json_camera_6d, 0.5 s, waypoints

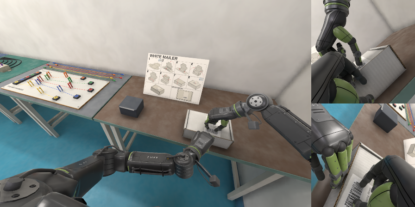R 278 123 593, 0 74 67, -92 -27 29, 12, tips 14 28 123, 16 65 124, 7 44 69, -9 41 61, -21 40 55. L 250 190 575, 45 29 85, -54 84 -1, 11, tips 15 -29 125, 15 -65 126, 7 -43 74, -10 -40 66, -21 -39 60. Base. Head 18 42. Camera 1425, 0 -74 -67
{"right": {"position": [0.278, 0.123, 0.593], "rotation": [-0.395, 0.614, -0.683, -0.919, -0.266, 0.292], "gripper": 0.012, "thumb": [0.014, 0.028, 0.123], "index": [0.016, 0.065, 0.124], "middle": [0.007, 0.044, 0.069], "ring": [-0.009, 0.041, 0.061], "little": [-0.021, 0.040, 0.055]}, "left": {"position": [0.250, 0.190, 0.575], "rotation": [0.717, 0.449, -0.534, -0.537, 0.844, -0.011], "gripper": 0.011, "thumb": [0.015, -0.029, 0.125], "index": [0.015, -0.065, 0.126], "middle": [0.007, -0.043, 0.074], "ring": [-0.010, -0.040, 0.066], "little": [-0.021, -0.039, 0.060]}, "base": [0.000, 0.000, 0.000], "head": [0.314, 0.732]}

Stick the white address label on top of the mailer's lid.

{"right": {"position": [0.267, 0.143, 0.577], "rotation": [-0.392, 0.610, -0.689, -0.920, -0.262, 0.291], "gripper": 0.016, "thumb": [0.015, 0.026, 0.124], "index": [0.016, 0.069, 0.125], "middle": [0.007, 0.044, 0.072], "ring": [-0.010, 0.041, 0.063], "little": [-0.021, 0.040, 0.057]}, "left": {"position": [0.250, 0.190, 0.575], "rotation": [0.717, 0.448, -0.534, -0.536, 0.844, -0.012], "gripper": 0.010, "thumb": [0.015, -0.029, 0.125], "index": [0.015, -0.064, 0.126], "middle": [0.007, -0.043, 0.074], "ring": [-0.010, -0.040, 0.066], "little": [-0.021, -0.039, 0.060]}, "base": [0.000, 0.000, 0.000], "head": [0.313, 0.732]}
